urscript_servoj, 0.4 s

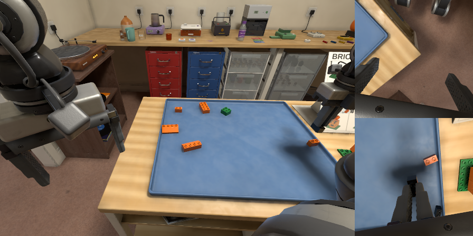R joints 60 121 -73 96 -75 78 9, 186 -620 910, 1 0 -100, -54 -84 -1, 8. L joints 98 13 -76 105 -78 103 -86, 342 -9 997, 0 0 -100, 0 100 0, 110. Torso joints 339. Base. Camera 112 -47 1224, 65 -43 -62, -55 -84 0
servoj([1.0428, 2.1200, -1.2784, 1.6820, -1.3154, 1.3688, 0.1484]) # right
rq_move(236) # right
servoj([1.7101, 0.2317, -1.3342, 1.8288, -1.3667, 1.7923, -1.5057]) # left
rq_move(0) # left
set_torso([0.339])
set_base([0.000, 0.000, 0.0000])

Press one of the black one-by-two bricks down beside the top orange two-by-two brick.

servoj([1.0861, 2.2365, -1.3854, 1.5076, -1.2621, 1.3882, -0.0685]) # right
rq_move(254) # right
servoj([1.7131, 0.2309, -1.3316, 1.8266, -1.3635, 1.7952, -1.5059]) # left
set_torso([0.338])
set_base([0.000, 0.000, 0.0002])
